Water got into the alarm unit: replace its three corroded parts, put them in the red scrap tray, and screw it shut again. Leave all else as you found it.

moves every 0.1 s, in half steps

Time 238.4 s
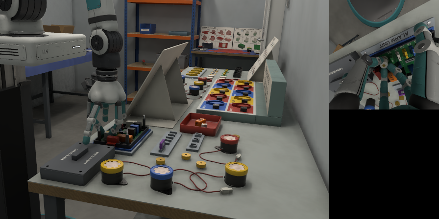C516 R462582473500600500600500492016t500484647i598468641m510512647r490513646l402468640e436422488

R496500499
R497500498
R501500498
R500500500
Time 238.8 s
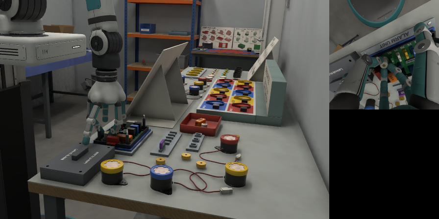C516 R462582473500600500600500492016t500484647i598468641m510512647r490513646l402468640e436422488

R497502501
hold
hold
hold
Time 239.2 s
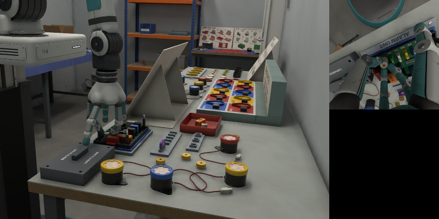C516 R462583473500600500600500492016t500484647i598468641m510512647r490513646l402468640e436422488

R498500499
R498502499t500503499m498497498r501498499
Rt500501500m499499500r500499500
Rt500499500m500501500r500501500
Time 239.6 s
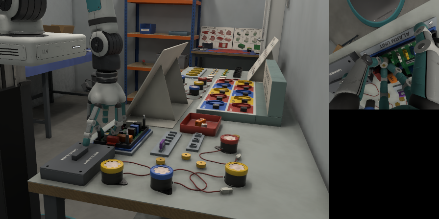C516 R462583473500600500600500492017t500483647i598468641m510512647r490513646l402468640e437423488

Rm501501500r500501500
Rr500501500
Rt500499500m501501500r499501500
Rt500498500m501502500r499502500
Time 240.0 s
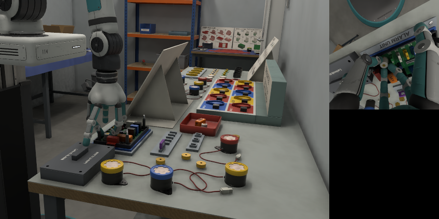C516 R462583473500600500600500492019t500482647i598468641m511513647r490514647l402468640e437423488

Rr499501500
Rm501501500
hold
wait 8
R497482501
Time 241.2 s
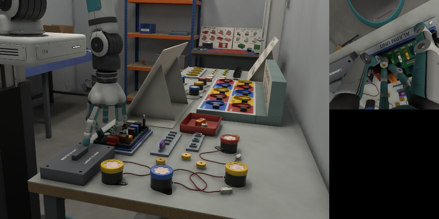C516 R462583473500600500600500492022t500481647i598468641m511515647r489515646l402468640e437423488

R497464501
R497446501i504499498m501501500l496499498
R503436499500496500500t500499500i509497494m501502500r499501500l491497494
R522438493506474499500t500495500i511497492m503504500r497504500l490497493
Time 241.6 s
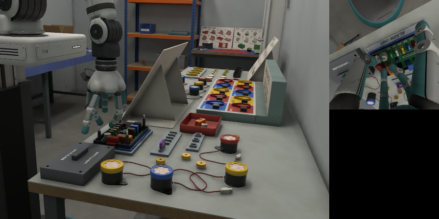C516 R462573473500600499600500493023t500480647i602467638m512516647r489515647l398467638e428416493

R542444488511450498500t500492500i509497492m504507500r495507500l491497493
R561460482513428499500i506498494l493498494
R576476477514412500500i504499496
R582490476515402503500i503499498
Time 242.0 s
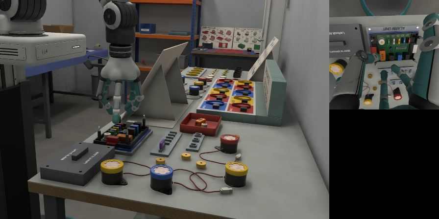C516 R474564470499600508591498540038t500473647i611464630m516522647r484522646l389464631e428416493

R579496477514400505500l498500499
R578500478513402506500l499500499
R580504480512402508500
R577514483505410506500
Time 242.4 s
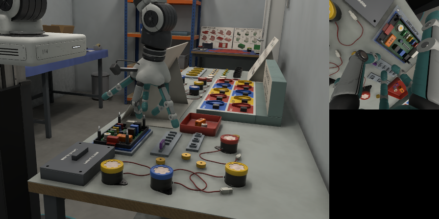C516 R491564465485598513541494591039t500472647i613463629m516522647r484522647l388464629e441426488

R569524484502422501500
R548528490500444500500
R526528494500466500500
R508520498498484499500
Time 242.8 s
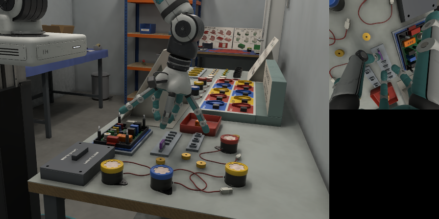C516 R502570463479598506499494600039t500472647i613463629m516522647r484522647l387464629e451435488

R500508500499494497500
hold
hold
R493514500
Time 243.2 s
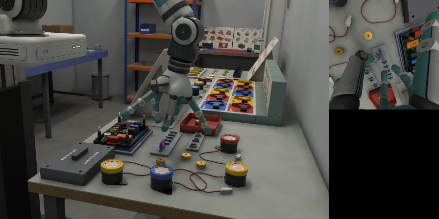C516 R503571463480598505496494600039t500472647i613463629m516522647r484522647l387464629e451435488

R487532501500500500500
R484546501
R487548501
R492540502
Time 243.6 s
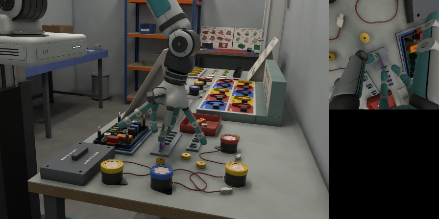C516 R500580463480598505496494600039t500472647i613463629m516522647r484522647l387464629e454439486

R497526501
R497512501
hold
hold
